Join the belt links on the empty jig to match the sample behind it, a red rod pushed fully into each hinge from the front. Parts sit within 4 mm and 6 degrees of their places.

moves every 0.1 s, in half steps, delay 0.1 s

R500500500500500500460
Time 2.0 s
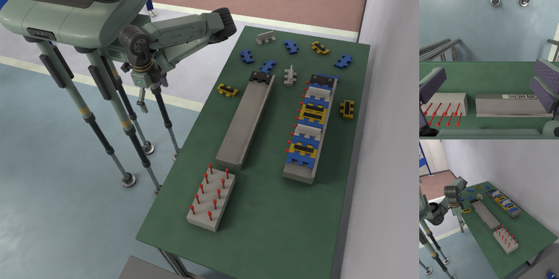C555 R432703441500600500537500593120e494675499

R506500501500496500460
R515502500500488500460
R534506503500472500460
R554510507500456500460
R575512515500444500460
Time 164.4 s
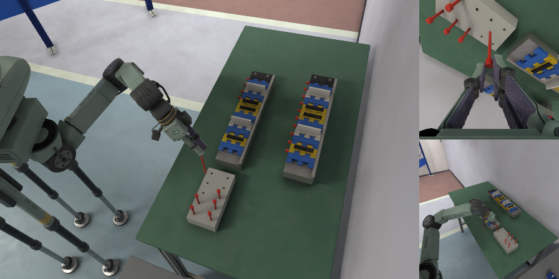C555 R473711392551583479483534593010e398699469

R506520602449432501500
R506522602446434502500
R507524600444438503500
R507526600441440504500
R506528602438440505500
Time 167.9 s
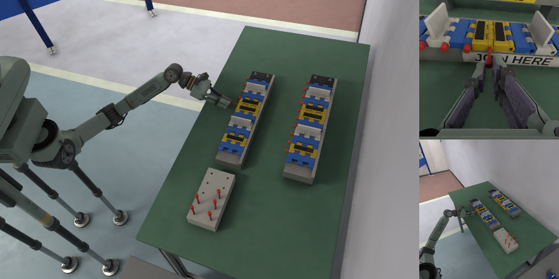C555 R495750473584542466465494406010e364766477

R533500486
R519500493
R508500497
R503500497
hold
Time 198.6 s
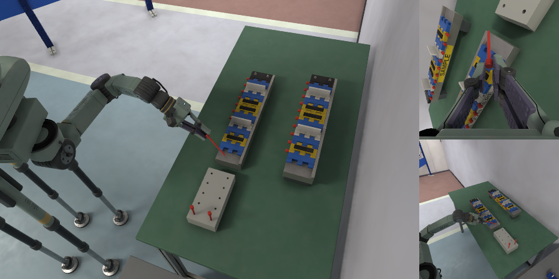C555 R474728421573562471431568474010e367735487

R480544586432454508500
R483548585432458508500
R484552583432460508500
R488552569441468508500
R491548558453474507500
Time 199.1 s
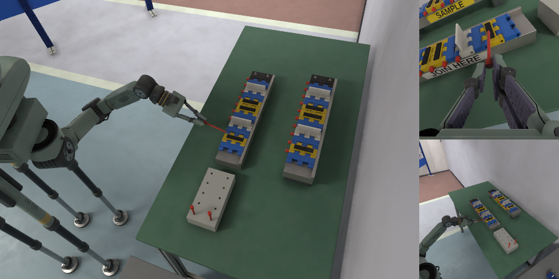C555 R470740442581549468449531420010e347764481

R495536535472486504500
R498524519483492503500
R499510506
hold
R500500500
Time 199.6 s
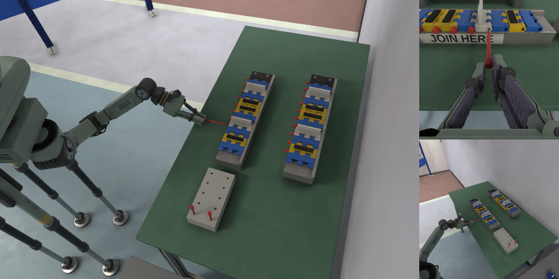C555 R468750453584542467463500407010e341775474

hold
hold
R503500499501500498500
R505500498503502499500
R511502496503502499500
R515500496503502497500
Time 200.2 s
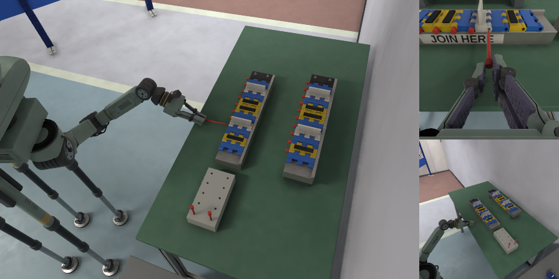C555 R468750453584542467463501407010e342774474

R521500492
R527500488
R538500485
R548500482
R550500481
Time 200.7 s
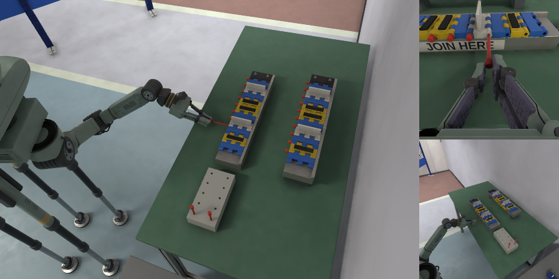C555 R475750450584542466462503408010e347773475

R551500480
R549500481
R543500483
R530500487
R519500493
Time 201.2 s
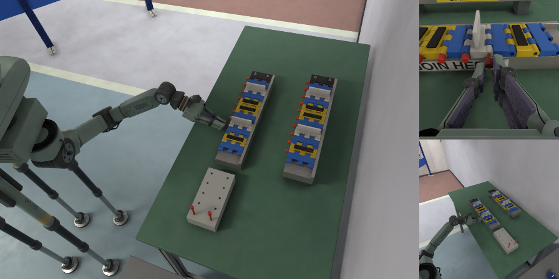C555 R489750445584542466462503408010e359769476

R508500497
hold
hold
hold
R500500500500500500511
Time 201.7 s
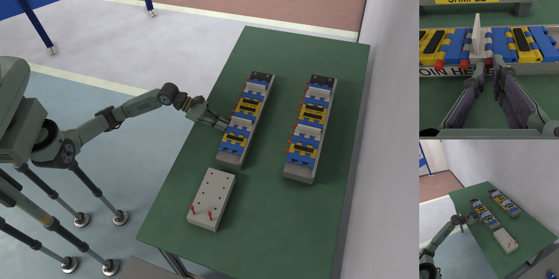C555 R491750444584542466462503408010e361768476

hold
hold
hold
hold
hold
R489496504
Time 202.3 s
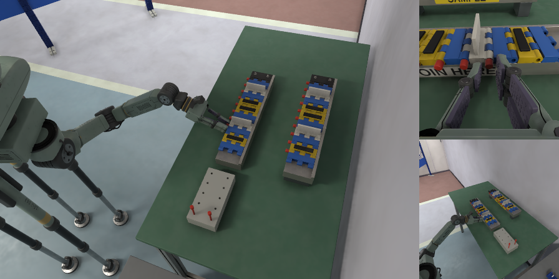C555 R491750444584542466462503408022e361768476

R480490506503500499500
R467480500510504498500
R461472489521510498500
R466470464539520496500
R474470437556530493500
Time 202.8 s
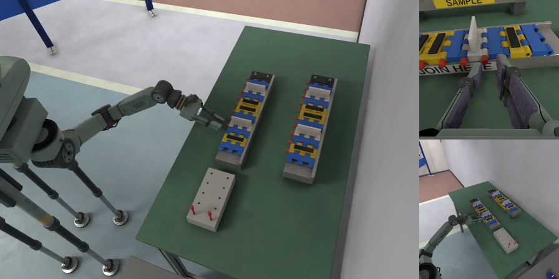C555 R486747444584543467460508409022e357766478

R481472421565536493500
R484470415570540493500
R484472415569544494500
R488474417564546494500
R492476417562548494500
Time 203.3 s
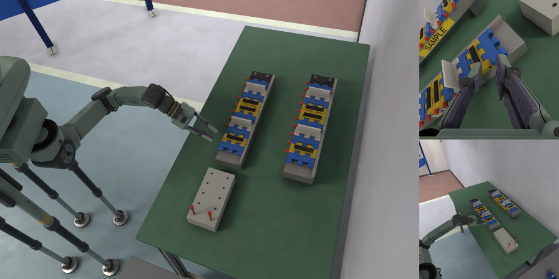C555 R479738423576557470436559450022e365746485

R493476415564550494500
R494478418562552495500e570414482
R495478416560554495500
R491480414557556496500
R485480414556558497500
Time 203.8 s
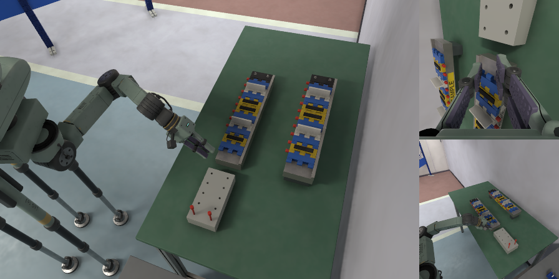C555 R476732400566570474434571524022e383721482

R479484413554560498500
R474486413552562498500
R473488415551562499500
R471488414550566501500
R476488414546566501500
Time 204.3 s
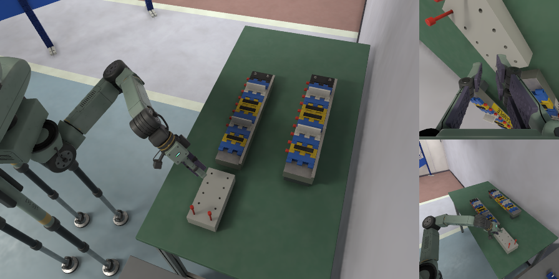C555 R470727377554581479469543585022e399700469

R481488416544566500500
R484490420541564501500
R485494432534558503500
R491496452523542502500
R496496472513524501500
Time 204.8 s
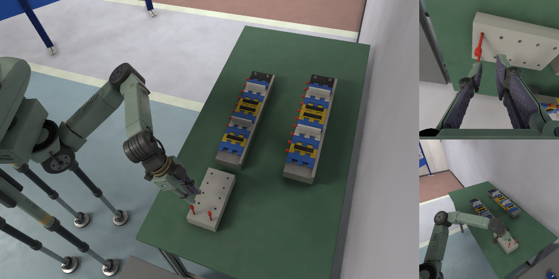C555 R465725355542590484526505596022e412689449

R497498488504512500500
R499500497
hold
hold
R500506500
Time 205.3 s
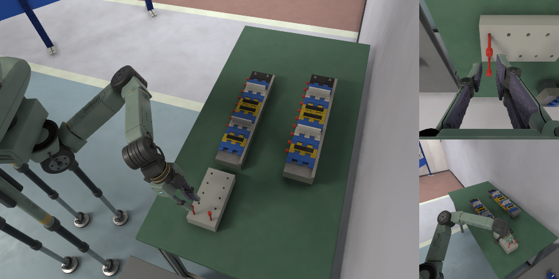C555 R464724351540590485537500593022e414688445

R502512501
R502522501
R500528500
R500524500
R500516500
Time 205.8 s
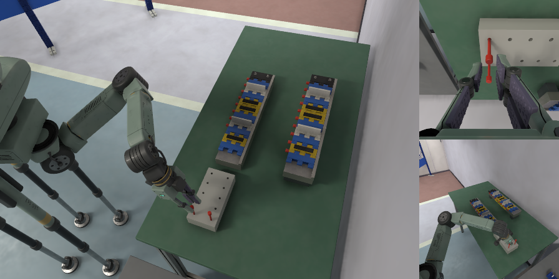C555 R464729351540590484537500593022e415690446

R500508500
hold
hold
R500500500500500500485
hold
hold
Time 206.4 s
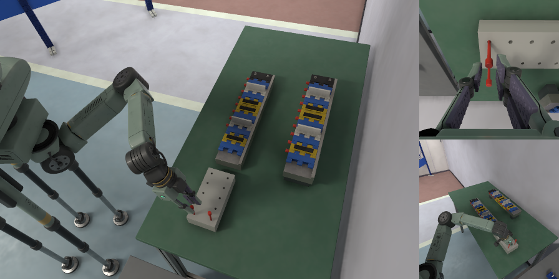C555 R464731351540590484537500593021e415691446

hold
hold
hold
hold
R500500500500500500504
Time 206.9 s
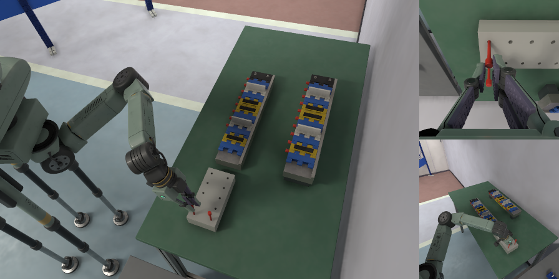C555 R464731351540590484537500593010e415691446

hold
hold
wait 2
R500484500
R500462500
R499430502e500476487
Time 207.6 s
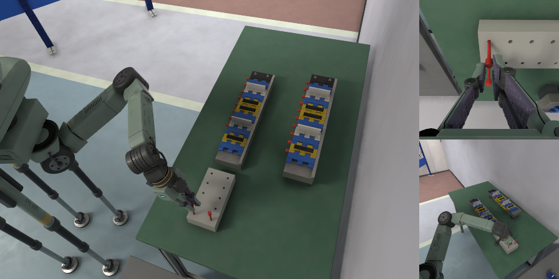C555 R465729351540590484537500593010e415690446

R498406504497496501500e510492483
R499418517491484500500e502498496
R502444534483468499500e484496519
R504476557472450498500
R506506573463438498500
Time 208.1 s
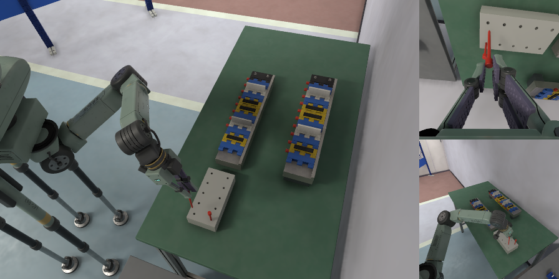C555 R464710355542589483525507597010e413687446

R518522581457434498500
R528526581453432498500
R536524580451434502500e448544569
R536526585450434503500
R531528591448436502500
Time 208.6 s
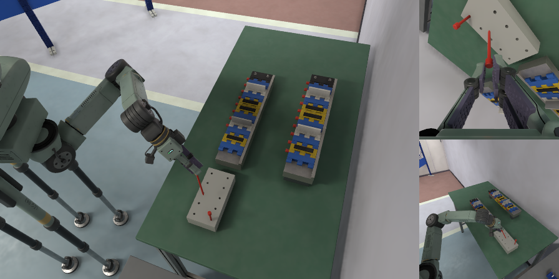C555 R470714376555581478467545583010e401698466

R525530593446438502500
R519532597444440503500
R510534597441442504500
R501536598438444505500
R496538595438446505500
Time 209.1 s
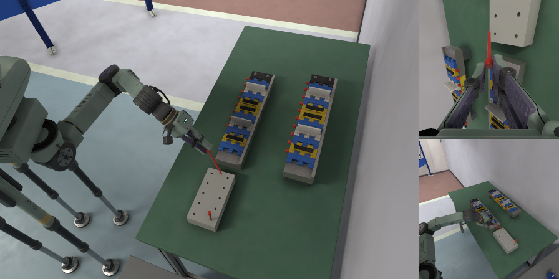C555 R477723402567570473433572519010e383718482

R489540594436446506500
R483542589435450507500e419616504
R477544584432454508500
R472544580432456508500
R469544572432458508500
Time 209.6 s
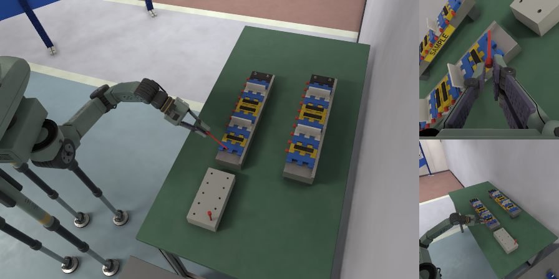C555 R473734427577556469438555444010e361749485

R469546563434460509500
R473550549443468509500
R477550536455478508500
R486538520472486504500
R493524510486494502500
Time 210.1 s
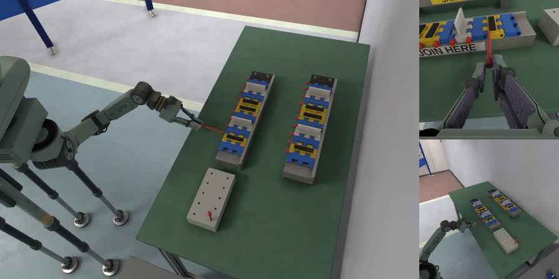C555 R465747443584543467460507408010e343775474

R498512504
hold
hold
R500500500500498500500
hold
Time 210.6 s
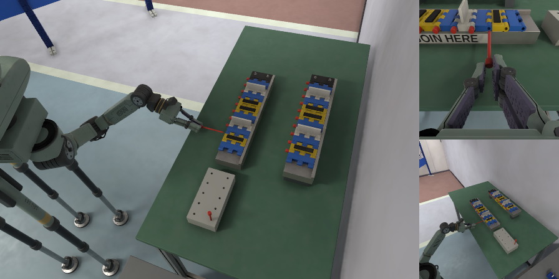C555 R465750444584542466463500407010e341779471

hold
R503500499
R505500498
R511500496499500502500
R514500493
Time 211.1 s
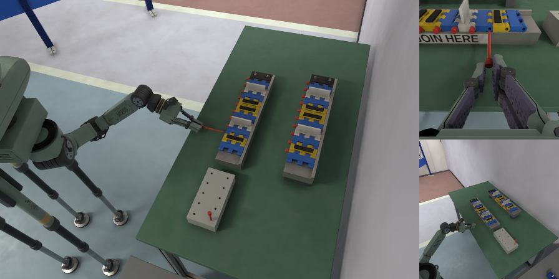C555 R465750444585542467463500407010e341779471

R519500491
R527500490
R537500486
R546500482
R550500481
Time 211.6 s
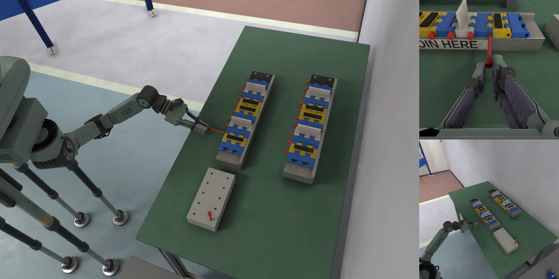C555 R471750442584543467463499407010e348777472

R550498481
R549500481
R546500482
R533500486
R519500493
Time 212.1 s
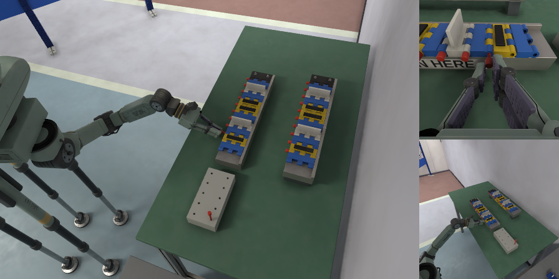C555 R485750436584543467463499407010e360773473

hold
hold
hold
R501500498
R500500500500500500511
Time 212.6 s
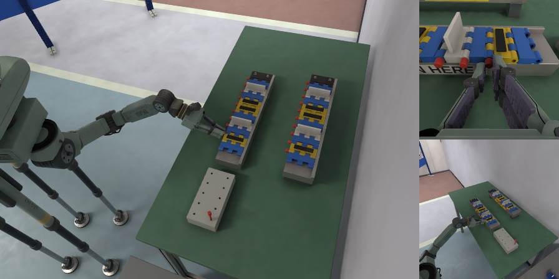C555 R487750435584543467464499407010e361772473

hold
hold
hold
hold
hold
R489496504
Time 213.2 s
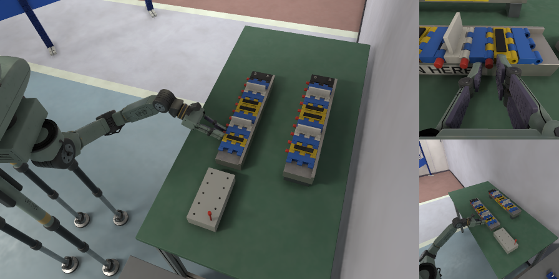C555 R487750435584543467464499407022e361772473

R478488505
R468478498510504498500
R465472486525510498500
R475468458546522497500
R490466431562530494500
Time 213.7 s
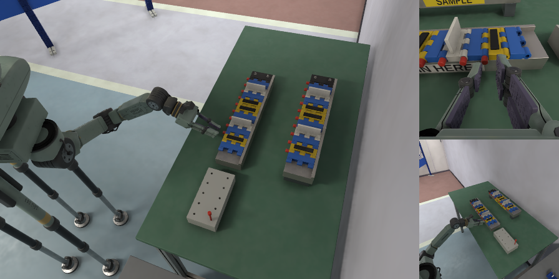C555 R481746434584545468460508408022e358770476

R498468413571538493500
R500468410573542494500
R504468411572544496500
R505470412570546497500
R501472408570550497500
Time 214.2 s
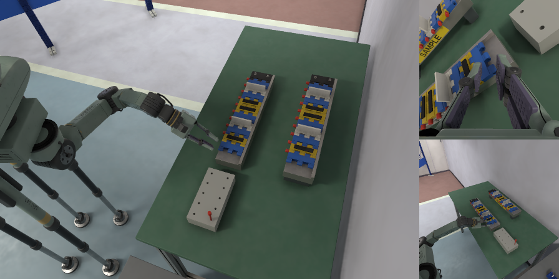C555 R480738415577558473439555444022e374743483

R495476410567550498500
R495478412564552501500
R495480412563554503500
R496480408563560503500
R498482409560560504500
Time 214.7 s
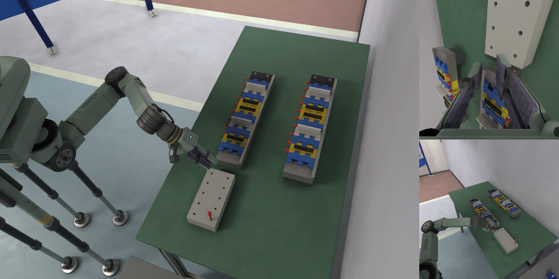C555 R479730388565573481432568528022e395712474

R499484411557562505500
R500486410557564506500e562444414
R500488410551566508500
R500488410549568509500
R498490418544564509500
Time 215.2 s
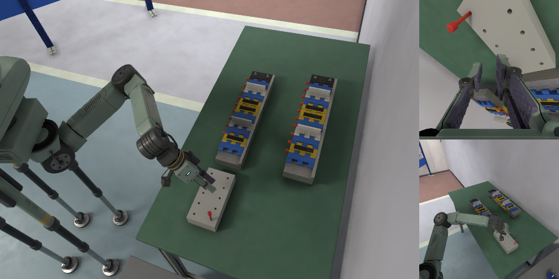C555 R479726363552585489467532589022e412693451

R498492424540560510500
R498494446528542506500
R500496467518526504500
R500498485508512502500
R500500496
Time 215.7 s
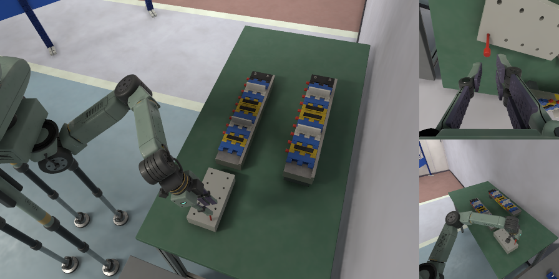C555 R478724346542591496509501600022e420687432

hold
hold
R500506500
R500512500
R500522500
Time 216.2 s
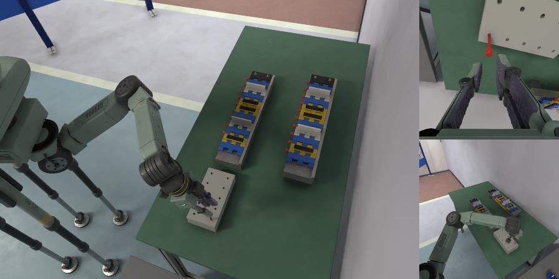C555 R478725345542591496511500599022e421687431

R500528500
R500524500
R500516500
hold
R500502500
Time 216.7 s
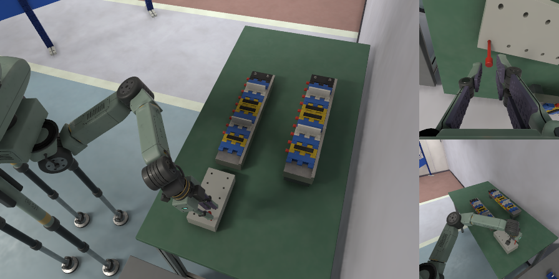C555 R478730345542591496511500599022e421689432

R500500500500500500485
hold
hold
hold
hold
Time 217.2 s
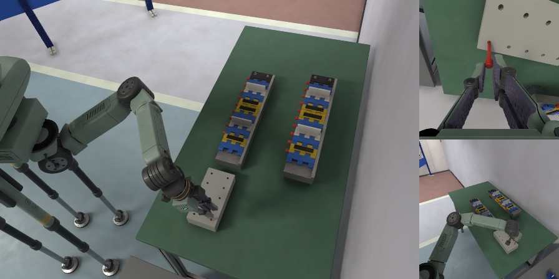C555 R478731345542591496511500599011e421689432

hold
hold
R500500500500500500504
hold
hold
hold
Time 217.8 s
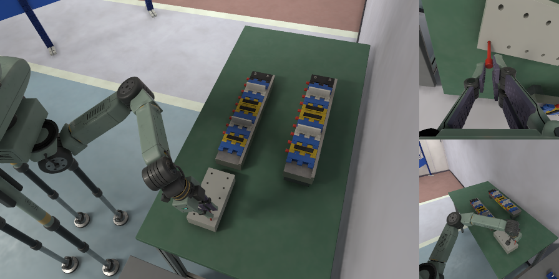C555 R478731345542591496511500599010e421689432

hold
R500484500
R500464500
R500432500e501490487
R499410502498498499500e505494485
R497416516493488497500e496488500
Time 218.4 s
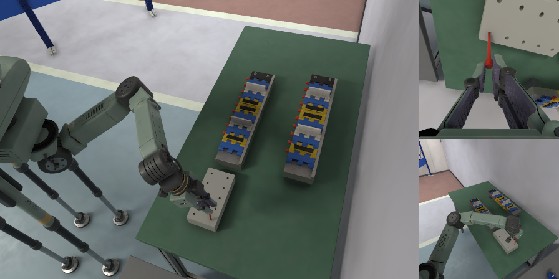C555 R478720345542591495511500599010e421687431

R494440532485474495500
R491472553473458492500
R487502571462444491500
R485522579456440491500
R485526581453438492500
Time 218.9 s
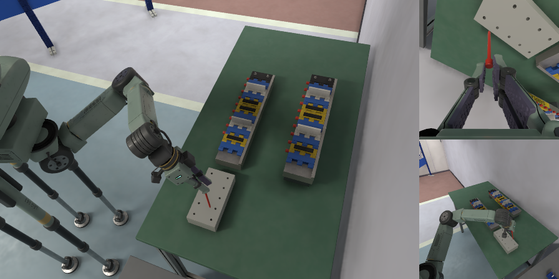C555 R476711359551586490476525594010e416687442

R485526581450438494500
R488526583447440495500e438552590
R494530583444440496500
R502530580444444496500
R509534586442444497500
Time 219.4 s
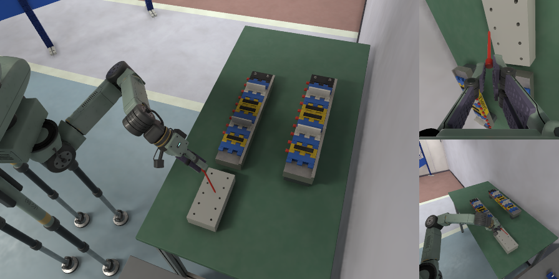C555 R473718381563576482437563545010e401701467

R512536589441448499500
R507538589438450500500
R499540592436450501500
R490540592436452501500
R483540589435456503500e409632511
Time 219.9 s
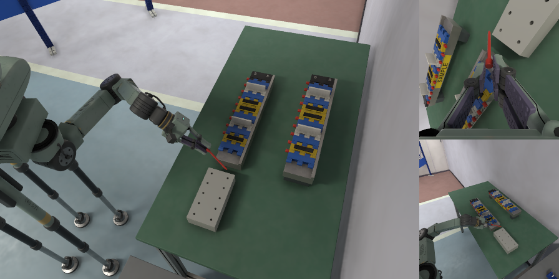C555 R474728406574563475432567470010e381729483

R473544587434458505500
R466546583434460505500
R460546576431462506500
R460546567433466507500
R466546550444474507500
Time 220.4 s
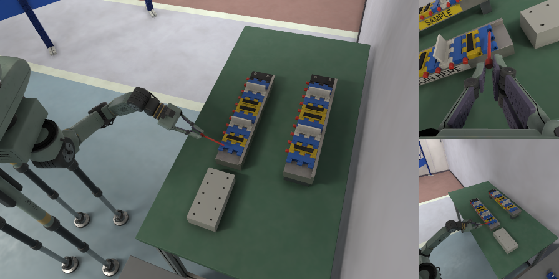C555 R466740428582547469453526416010e354765479

R472544536458482505500
R484534519479490503500
R495526506492496503500
R500512500
R500504500499500502500
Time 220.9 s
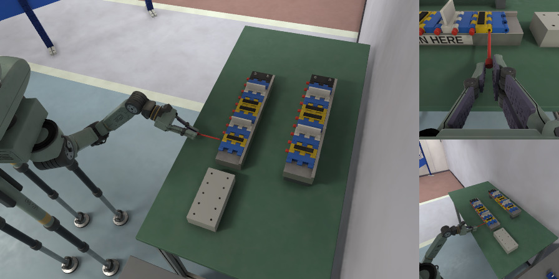C555 R461750435585541467463500407010e342783467

hold
hold
R503500499
R505500498
R511502496
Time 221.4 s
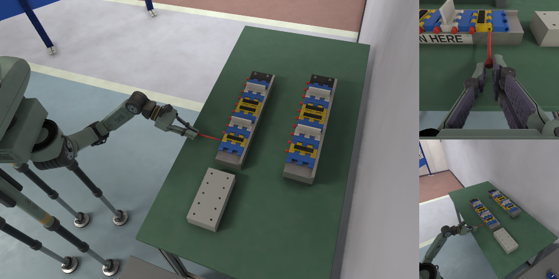C555 R461750435584542467463500407010e342783467

R516502494498500499500
R521500492
R527500488
R538500485
R548500482
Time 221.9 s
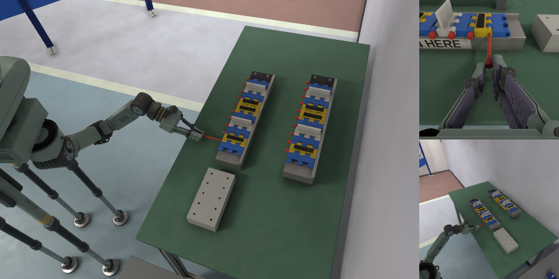C555 R467750433584542466463499407010e346782468

R550498481
R550500481
R549500481
R543500483
R532498488
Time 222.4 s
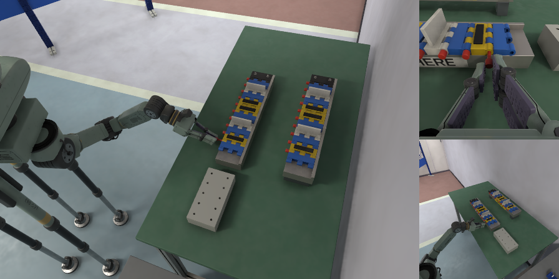C555 R481750427584542466463499407010e358778470

R519500493
hold
hold
hold
R500500500500500500511
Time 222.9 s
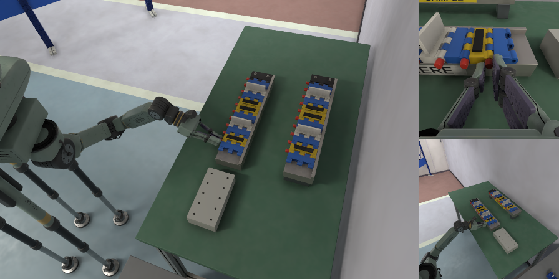C555 R484750426585541466463499407010e362777470

hold
hold
hold
hold
hold
R492496503
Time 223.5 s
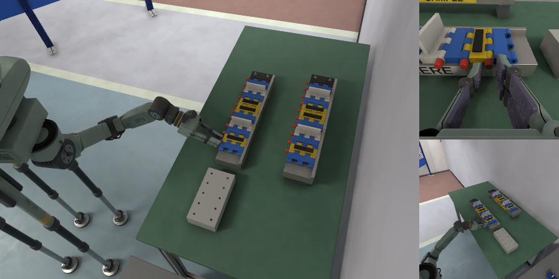C555 R484750426585541466463499407022e362777470

R481490507
R468476512
R455462517
R443452524
R435448525500500500532
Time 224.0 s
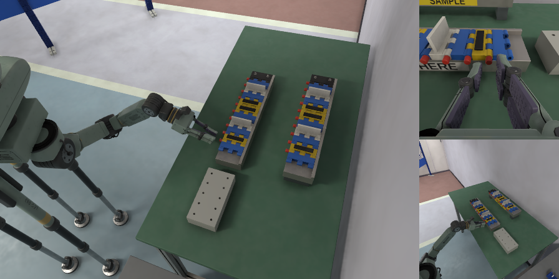C555 R479746428585541467463499407022e358776471

R438452524
R444460520
R460472515
R476482509
hold
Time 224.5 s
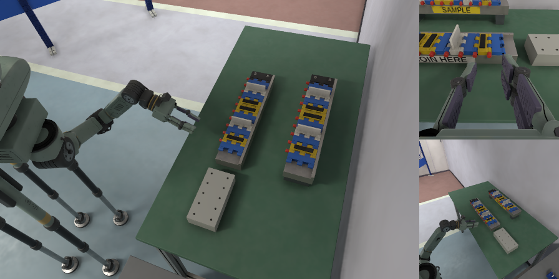C555 R463734434585541467464500407038e349772476

hold
R500500500
hold
hold
hold
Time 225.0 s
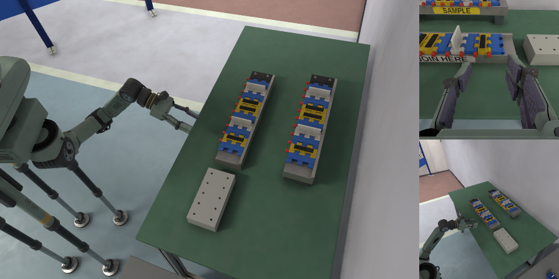C555 R461732435585541467464499407054e349771476

hold
hold
hold
hold
hold
